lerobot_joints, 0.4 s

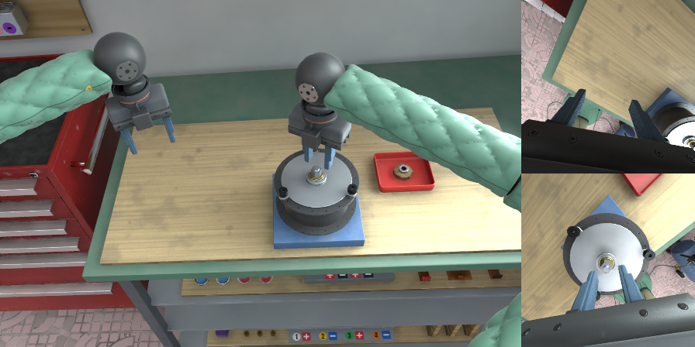R joints 129 59 -109 111 113 -97 86, 674 -338 203, 0 0 -100, -59 -81 0, 34. L joints 120 26 -97 94 -63 95 -99, 740 -3 249, 0 0 -100, 23 -97 0, 70. Torso joints 467. Camera 57 -214 930, 64 0 -77, -10 -99 -8
{"right_j1.pos": 129.3, "right_j2.pos": 59.2, "right_j3.pos": -109.5, "right_j4.pos": 110.7, "right_j5.pos": 112.9, "right_j6.pos": -96.7, "right_j7.pos": 85.8, "right_grip.pos": 30, "left_j1.pos": 119.9, "left_j2.pos": 25.9, "left_j3.pos": -96.6, "left_j4.pos": 93.8, "left_j5.pos": -63.2, "left_j6.pos": 94.5, "left_j7.pos": -99.2, "left_grip.pos": 64, "t1.pos": 467.0}

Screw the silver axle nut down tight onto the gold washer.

{"right_j1.pos": 133.4, "right_j2.pos": 62.5, "right_j3.pos": -108.4, "right_j4.pos": 107.8, "right_j5.pos": 114.5, "right_j6.pos": -103.1, "right_j7.pos": 85.3, "right_grip.pos": 66, "left_j1.pos": 119.9, "left_j2.pos": 25.9, "left_j3.pos": -96.6, "left_j4.pos": 93.8, "left_j5.pos": -63.2, "left_j6.pos": 94.5, "left_j7.pos": -99.2, "left_grip.pos": 64, "t1.pos": 467.6}
